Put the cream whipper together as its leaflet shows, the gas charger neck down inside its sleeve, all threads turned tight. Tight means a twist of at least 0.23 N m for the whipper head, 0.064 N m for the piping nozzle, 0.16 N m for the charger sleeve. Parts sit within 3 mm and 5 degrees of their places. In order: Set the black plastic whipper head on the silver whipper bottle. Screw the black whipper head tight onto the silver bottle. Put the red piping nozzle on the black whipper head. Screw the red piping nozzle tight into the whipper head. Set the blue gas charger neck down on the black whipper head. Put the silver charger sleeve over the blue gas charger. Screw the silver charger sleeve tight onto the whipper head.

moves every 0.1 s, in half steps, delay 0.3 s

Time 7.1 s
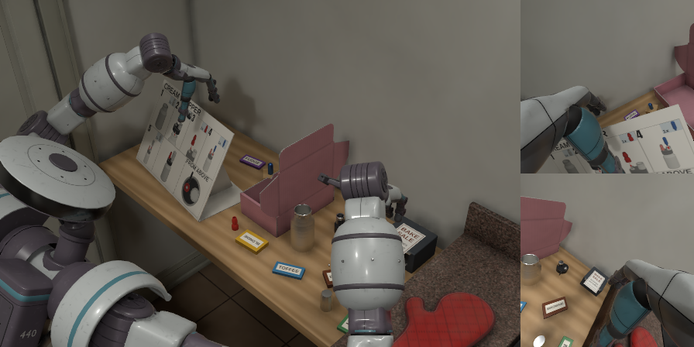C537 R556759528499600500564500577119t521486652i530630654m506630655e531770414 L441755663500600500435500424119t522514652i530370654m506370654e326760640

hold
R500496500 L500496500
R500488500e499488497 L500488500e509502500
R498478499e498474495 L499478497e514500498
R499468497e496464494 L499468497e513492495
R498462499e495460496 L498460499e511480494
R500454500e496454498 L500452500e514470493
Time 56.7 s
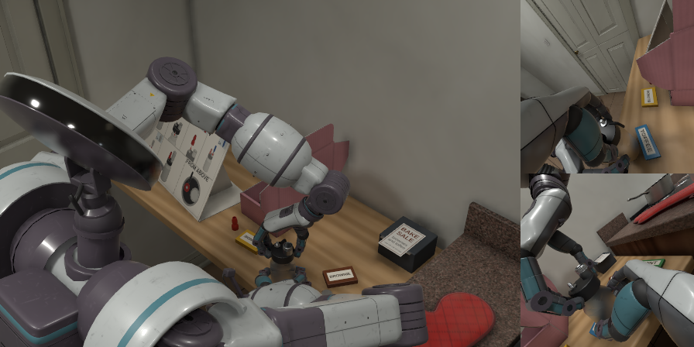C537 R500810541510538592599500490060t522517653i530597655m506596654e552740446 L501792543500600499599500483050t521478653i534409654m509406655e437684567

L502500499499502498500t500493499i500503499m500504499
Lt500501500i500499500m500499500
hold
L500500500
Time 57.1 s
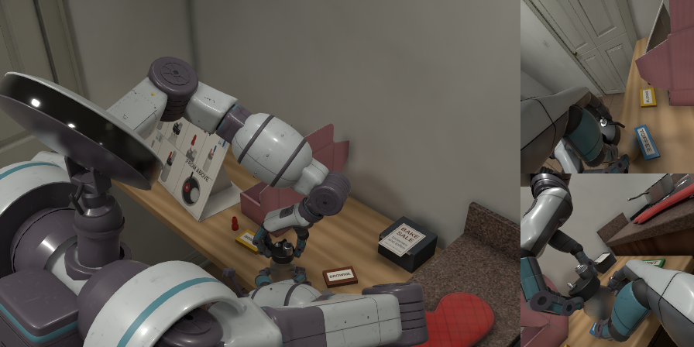C537 R500810541510538592599500490059t522517653i530597655m506596654e552739446 L501792543500600500598501483051t521478653i534408654m509405655e437683567

L500496500t500501500i500499500m500499500
L500474500t499503500i500497500m500497500
L499454498500490500500t499507500i500493500m500493500
L499456498500454500500t500508500i499490500m500492500e485486506
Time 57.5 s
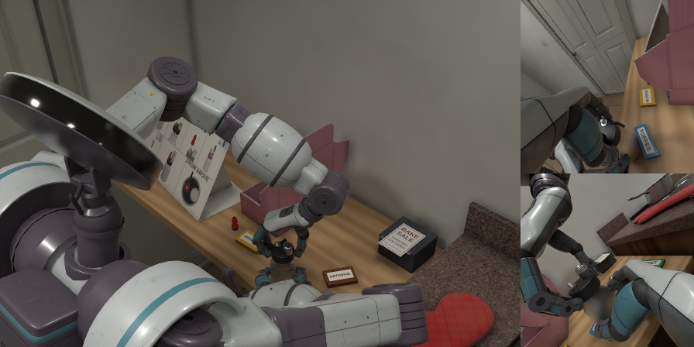C537 R501810541510538592599500490059t522517653i530597655m506596654e552739446 L501792543500600500598500482055t522480653i534406654m509404655e437683567

L496478498500414500500t500505500i499493500m500496500e475510510
L500494500499394498500t500501500i500498500e461524517
L498502501499388498500m500501500
L498504501497388499500e434526528
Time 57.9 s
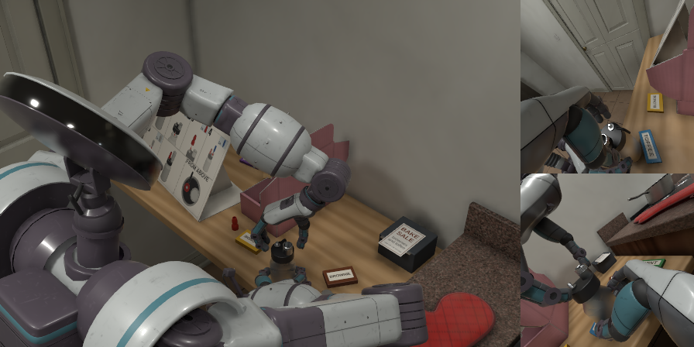C537 R500810541509538592599500490060t522517653i530597655m506596654e552739446 L501784543500600501600500503070t521487653i534397654m509396655e435680568

L497502499496388498500e421516527
L499500498498388497500
L497500499498388497500e397506527
L497504499498388497500
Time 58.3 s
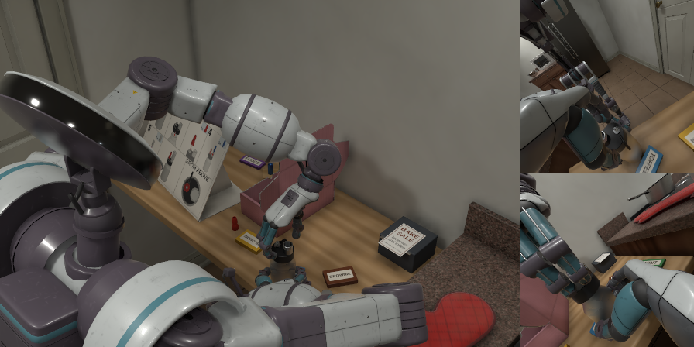C537 R500810542509538592599500490060t522517653i530597655m507596654e552739446 L501784543499600501568500573070t521487653i534397654m509396655e425685572

L498502501498388497500e387492519
L498498501498388497500e390480512
L500498500498392494500e402466506
L499500498498408494500
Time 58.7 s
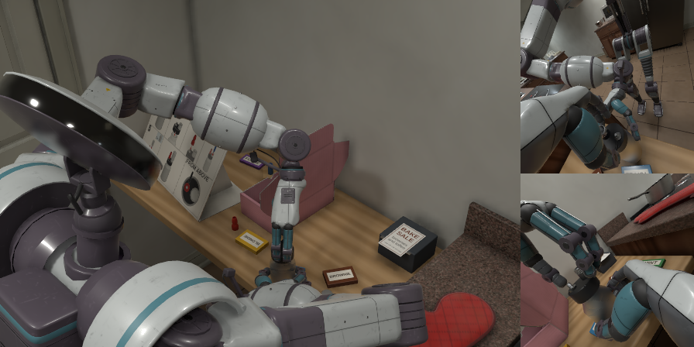C537 R500810542509538592599500490060t522517653i530597655m507596654e552739446 L501784542499600501495499600070t521487653i534397654m509396655e406686577

L499500498499424496500e453450498
L500502500499432496500e486428493
L501502502501444497500
L500500500501462497500
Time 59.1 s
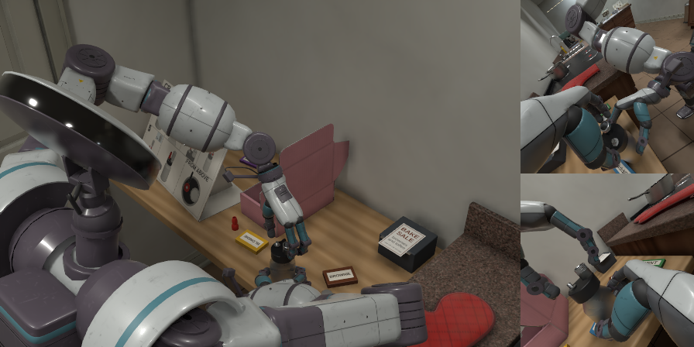C537 R500810541509538592599500490060t522517653i530597655m506596654e552739446 L501783542499600500431499572070t521487653i534397654m509396655e388679579

L499500498501476497500
L498500501502480499500
L498500501502480499500e536440482
L500498500500480500500e532448483
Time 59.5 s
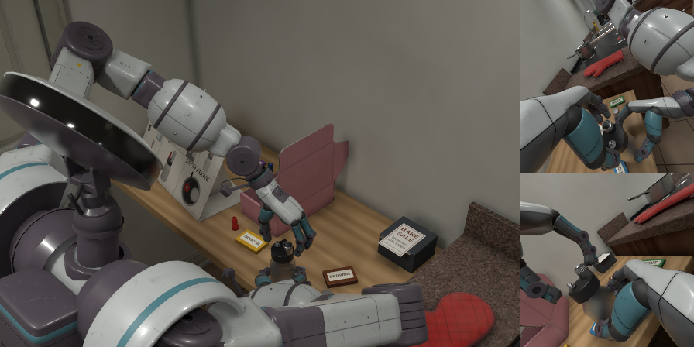C537 R500810541509538592599500490060t522517653i530597655m506596654e552739446 L501784542500600500410500544070t521487653i534397654m509396655e389665577

L499500498500482500500e518474490
L500498500500482500500
L498502501500480500500
L498500501500478500500
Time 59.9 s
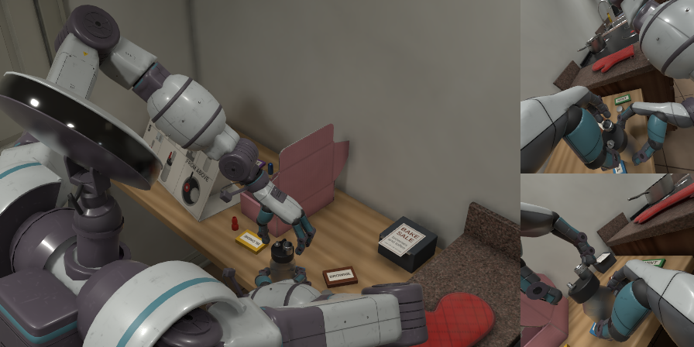C537 R500810542509538592599500490060t522517653i530597655m506596654e552739446 L501784542500600500405500531070t521487653i534397654m509396655e395654574

L498500501502478499500
L501498502502466499500
L502500499500448500500
L500500500501434497500e463590510
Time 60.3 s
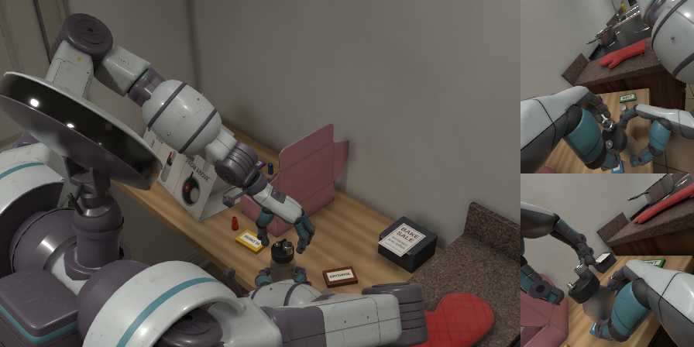C537 R500810542510538592599500490060t522517653i530597655m506596654e552739446 L501784542499600500401499517070t521487653i534397654m509396655e390660575

L500500500502424496500
L502498499502412496500e522562504
L502500499501400497500
L503500498502394499500e591540499
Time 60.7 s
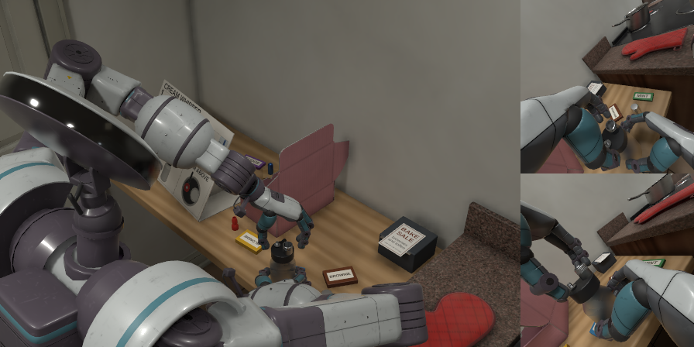C537 R500810542509538592599500490060t522517653i530597655m506596654e552739446 L501784543499600500402499479070t521487653i534397654m509396655e381676578

L499502496503392501500
L501500497503390501500e620532488
L499502496501390502500e625522480
L499500496502390503500e618524475
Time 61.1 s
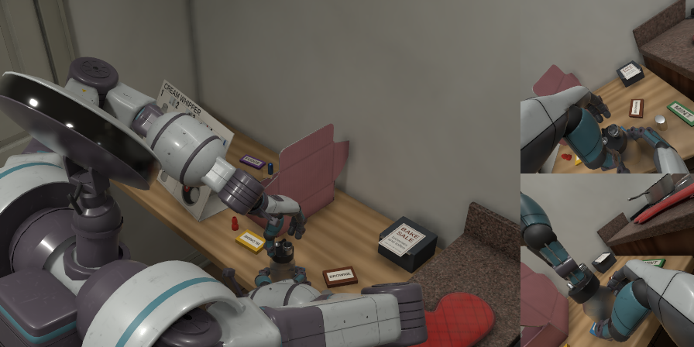C537 R500810542510538592599500490060t522517653i530597655m506596654e552739446 L501783543501600498441499420070t521487653i534397654m509396655e389688579

L499502496501390504500e607520473
L499510496501390504500e608484470
L499520496501406504500e601448470
L501536497501446504500e571460476
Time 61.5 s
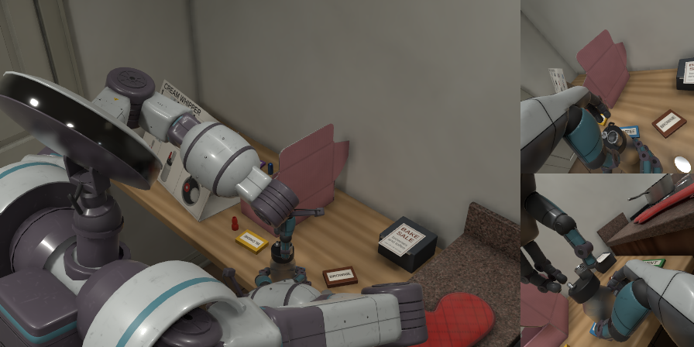C537 R501810542510538592599500490060t522517653i530597655m506596654e552739446 L501783543503600499516499401070t521487653i534397654m509396655e411694576

L499546498e537494487
L497530499
L498508501
hold
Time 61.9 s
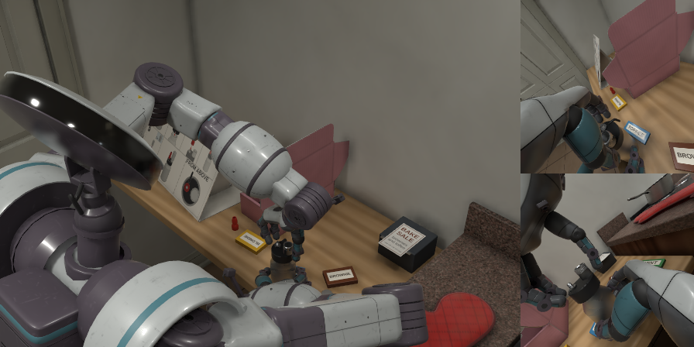C537 R501810541509538592599500490060t522517653i530597655m506596654e552739446 L501789543501600500564500424070t521487653i534397654m509396655e428689571

hold
hold
L500500500t500499500i500501500m500501500
L501502502500502500500t500495500i500505500m500505500
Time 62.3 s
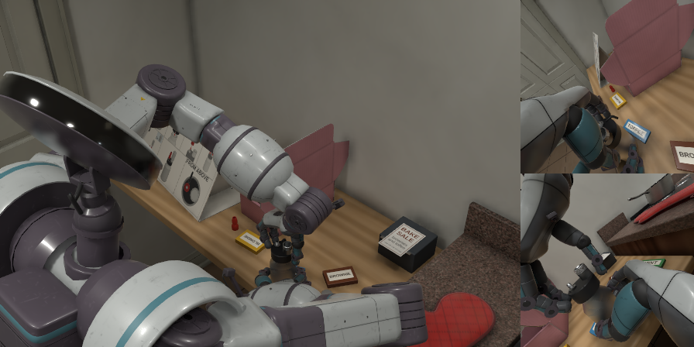C537 R500810542510538592599500490060t522517653i530597655m506596654e552739446 L501791543500600500564500423070t521487653i534397654m509396655e430690570

Lt500492500i500508500m500508500
Lt500490500i500510500m500510500
L500498500t500489500i500511500m500511500
L500498500500508500500t500501500i500505500m500500499
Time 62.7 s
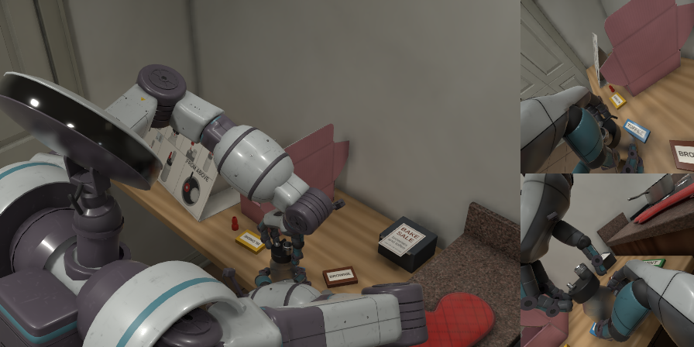C537 R500810542509538592599500490060t522517653i530597655m506596654e552739446 L501792543500600500563500423064t521485653i534400654m509400655e430690570

L501500502500544500500t501496499i499501499m500503498
L501500502501584502500t501482497i499506499m499509497e469460511
L500500500501606502500t502469493i498512497m499515496e451446517
L500498500500612500500t502467493i499515498m500516496
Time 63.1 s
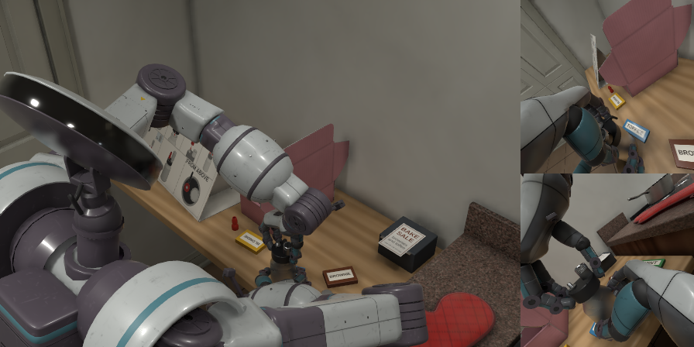C537 R501810541510538592599500490060t522517653i530597655m506596654e552739446 L501792543500600500559500420054t521481654i534408655m509405655e430689570

L497498499500612500500t502467492i499516497m500517495e403472528
L498500501500614500500
L498500501499614498500
L499500503499612498500m500517496
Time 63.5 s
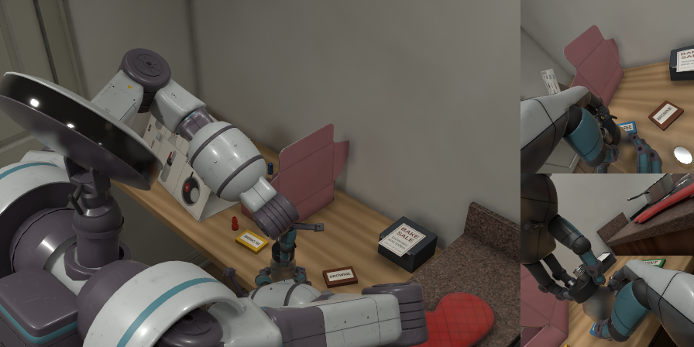C537 R501810542510538592599500490060t522517653i530597655m506596654e552739446 L502792543499600500489500401051t522478653i534409654m509406654e421681573

L498500501499608498500e410462506
L499500503499604498500
L501500502499584498500e474446494
L502500503499560498500
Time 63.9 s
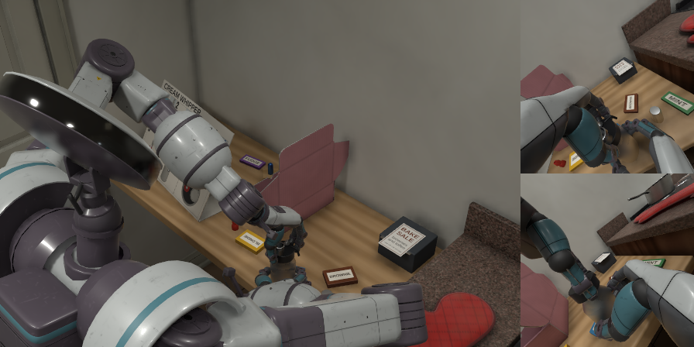C537 R501810542510538592599500489060t522517653i530597655m506596654e552739446 L501792543498600500421499439050t522479653i534409654m509407655e400676578

L502500503499544498500
L502500503497540499500
L499500503497540499500e530456487
L502500503500538500500e519472492
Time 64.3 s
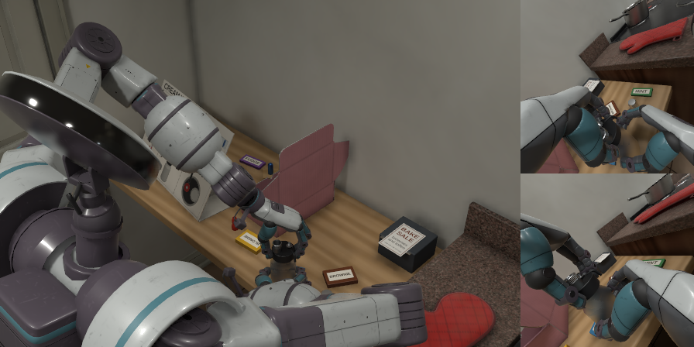C537 R501810542510538592599500489060t522517653i530597655m506596654e552739446 L501792542499600501401500489050t522479653i535409654m509407655e394665576

L501502502500528500500e508492497
Rt502534493m499489498 L502500503500520500500e504500499
L499502503498518501500e503500501
L501502502498518501500t500466492e503502501
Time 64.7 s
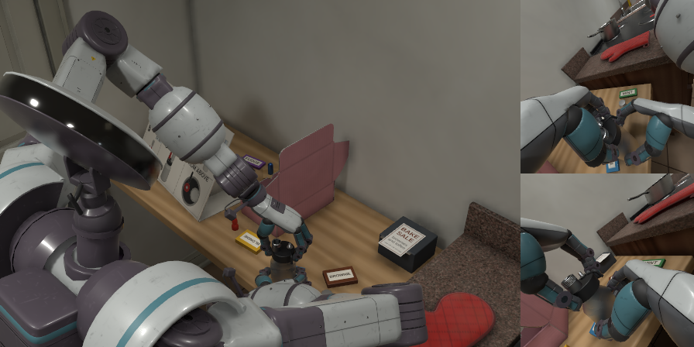C537 R501810542510538592599500489060t523517653i530597655m506596654e552739446 L501792542500600501401500516050t522479653i535409654m509407655e398658574

L502500503500518500500e498506501
L502500503500518500500e493512505
L503502501500518500500e481532511
L502502499500518500500
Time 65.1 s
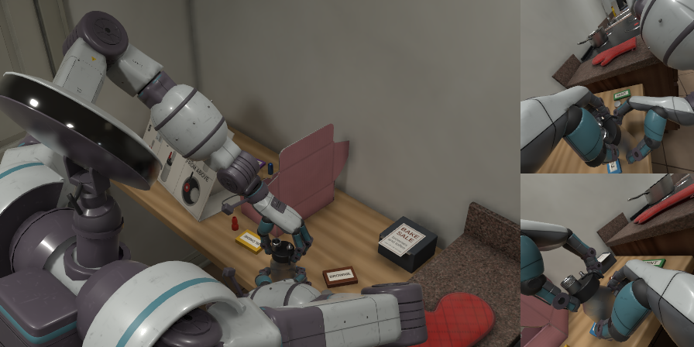C537 R501810542510538592599500489060t522517653i529597655m505596654e552739446 L501792542500600500404500529050t522479653i535409654m509407655e399658574

L501502502500516500500
L501502502497516499500
L501502502497518499500
Rt501534493 L501502502500518500500
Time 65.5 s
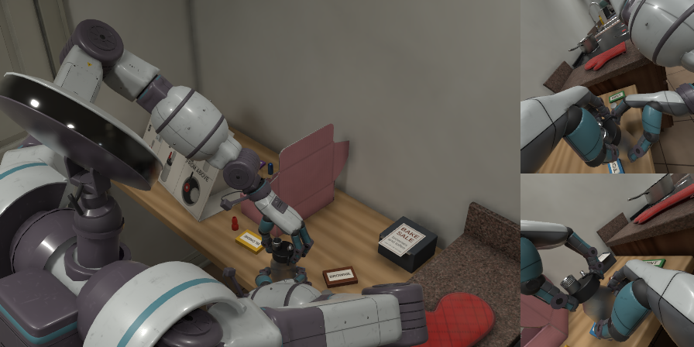C537 R501810542510538592599500489059t522517653i529597655m505596654e552739446 L501792542500600501409499541050t522479653i535409654m509407655e395663576

L503502501500522500500
L503502501500540500500
L500502500498558501500e498572504
L500502500498568501500
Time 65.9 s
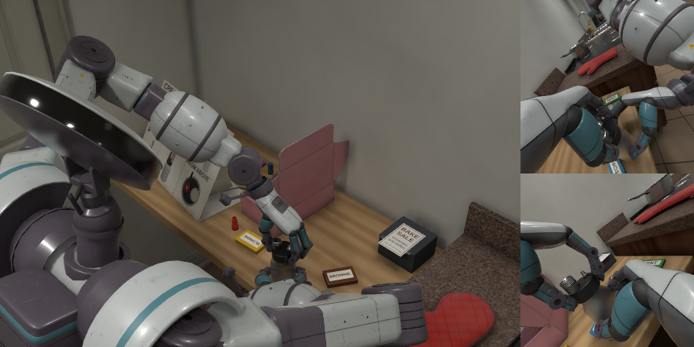C537 R501809542510538592599500489059t522517653i529597655m505596654e552739446 L501792543500600501414500552050t522479653i535409654m509407655e389674578

L503502501498580501500e548550499
L502502499498594501500
L502502499498576501500t497466492i498515497m500516495
L503502501499538503500
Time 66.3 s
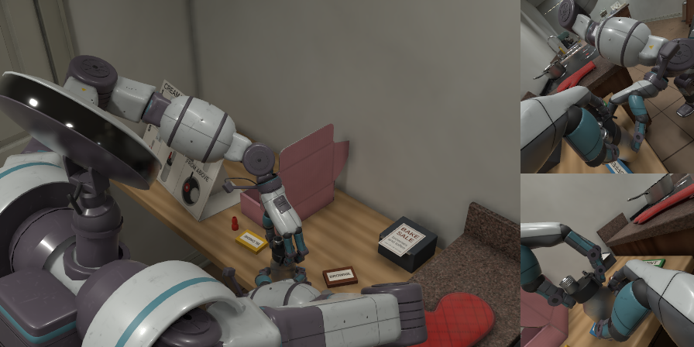C537 R501810542510538592599500489060t522517653i529597655m505596654e552739446 L501792543500600501442500582050t523479653i534409654m509407655e388687579

Rt500534493m501489498 L500502500499512503500t493467491
Lt491467491
Lt496471493i499515497m500513496
Lt495487498i500507499m500506498
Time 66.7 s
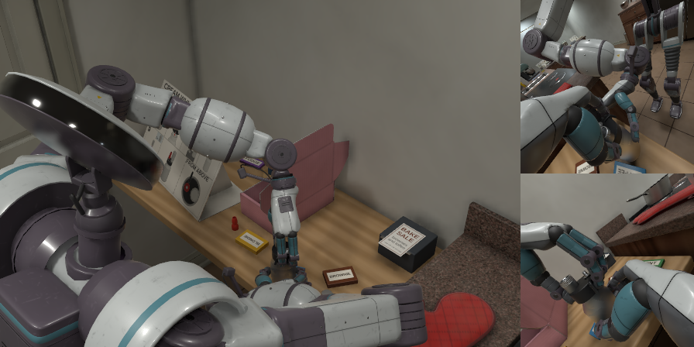C537 R501810542511538592599500488060t523516654i529596655m505596654e551740446 L501792543501600500479500598050t528478653i533408655m509408655e398693578

L502502499500506500500t499500500i501500500m501500500
Lt499500500i500499500m500499500
L500500500500506500500t498500500m500499500
L500500500t498500500i499499500m500499500
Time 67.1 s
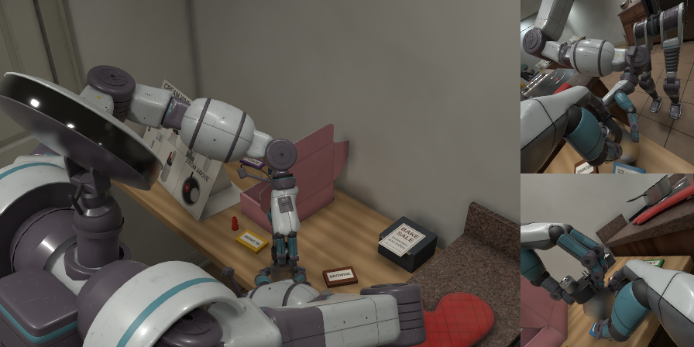C537 R501810541511538592599500488060t522516653i529596655m505596654e551740446 L501792543500600500479500598051t529479653i533408655m508408655e398693578

Lt498501500i500498500m500498500
L500486500500500500500t497504500i500494500m500494500
L500466500500498500500t494507500i500491500m500491500
L500440500t492508500i500493500
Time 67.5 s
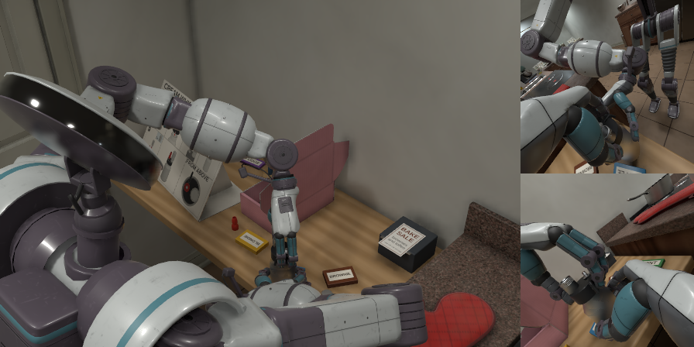C537 R500810541510538592599500489060t521516653i529596655m505596654e552740446 L501792543500600500482500598055t529482654i533406655m509406655e399693578

L498422501t495503500e486460500
L487412513e474454501
L472414534t500498500e458456502
L452442557499494503500e439476503
